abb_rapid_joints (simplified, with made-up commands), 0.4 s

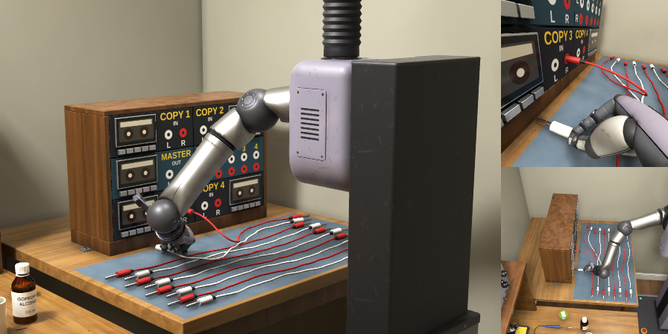R joints 85 -13 34 63 69 78 21, 564 -9 811, 68 -3 -73, -5 -100 0, 0, tips 14 31 105, 14 45 106, 6 36 60, -8 34 53. Torso joints 820. Base. Camera -802 1023 1334, 71 -68 -19, -69 -72 0
MoveAbsJ [85.0,-13.3,34.4,62.8,69.1,78.0,20.7], v10, fine, tool0;
g_MoveTo 0.0;
Set_thumb [13.9,30.8,104.8];
Set_index [13.6,45.2,105.6];
Set_middle [5.7,36.2,59.9];
Set_ring [-8.2,33.8,53.0];
Set_torso [820.3];
Set_base [0.0,0.0,0.0];

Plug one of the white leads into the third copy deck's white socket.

MoveAbsJ [96.8,-9.5,38.0,80.1,71.6,82.7,24.9], v200, fine, tool0;
Set_thumb [13.9,40.8,101.8];
Set_index [15.6,35.2,102.6];
Set_middle [5.7,36.2,56.1];
Set_ring [-8.2,33.8,50.0];
